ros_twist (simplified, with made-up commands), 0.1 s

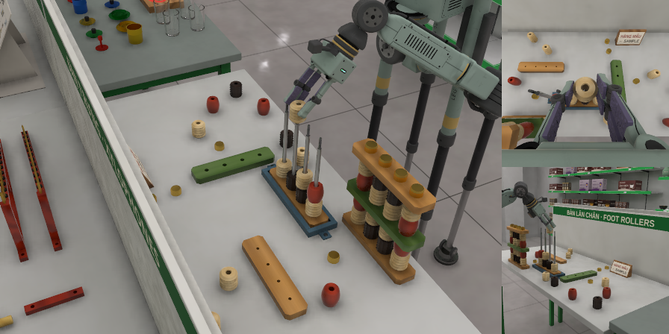R 703 113 276, 63 -13 -77, -20 -98 0, 37. Base. Camera 1456 934 1021, -46 -61 -64, -80 60 0

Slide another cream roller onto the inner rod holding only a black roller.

twist: {linear: {x: 0.001, y: 0.000, z: -0.179}, angular: {x: 0.00, y: 0.00, z: 0.00}}
gripper: {position: 0.000}
cmd_vel: {linear: {x: 0.000, y: 0.000}, angular: {z: 0.00}}
